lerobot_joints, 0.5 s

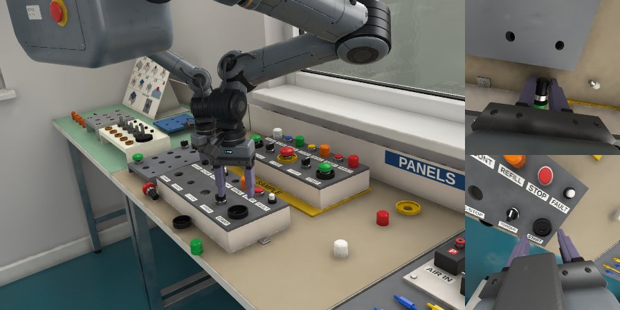R joints 62 30 -112 125 -74 -39 159, 205 -125 124, -1 0 -100, 43 -90 0, 59. L joints 64 31 -112 75 -50 -13 31, 447 221 13, 0 0 -100, 97 -23 0, 28. Torso joints 589. Base. Camera -474 -803 601, 66 66 -37, 67 -73 -10
{"right_j1.pos": 62.1, "right_j2.pos": 29.7, "right_j3.pos": -112.0, "right_j4.pos": 125.3, "right_j5.pos": -74.0, "right_j6.pos": -39.5, "right_j7.pos": 159.2, "right_grip.pos": 62, "left_j1.pos": 63.7, "left_j2.pos": 30.6, "left_j3.pos": -111.8, "left_j4.pos": 74.8, "left_j5.pos": -50.0, "left_j6.pos": -13.0, "left_j7.pos": 30.7, "left_grip.pos": 30, "t1.pos": 588.7, "forward.pos": 0.0, "left.pos": 0.0, "turn_left.pos": 0.0}

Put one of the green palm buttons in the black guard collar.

{"right_j1.pos": 63.6, "right_j2.pos": 31.5, "right_j3.pos": -111.0, "right_j4.pos": 127.1, "right_j5.pos": -72.7, "right_j6.pos": -37.6, "right_j7.pos": 158.2, "right_grip.pos": 53, "left_j1.pos": 64.6, "left_j2.pos": 31.3, "left_j3.pos": -111.3, "left_j4.pos": 76.4, "left_j5.pos": -51.1, "left_j6.pos": -13.3, "left_j7.pos": 31.3, "left_grip.pos": 0, "t1.pos": 589.4, "forward.pos": 0.0, "left.pos": 0.0, "turn_left.pos": 0.0}
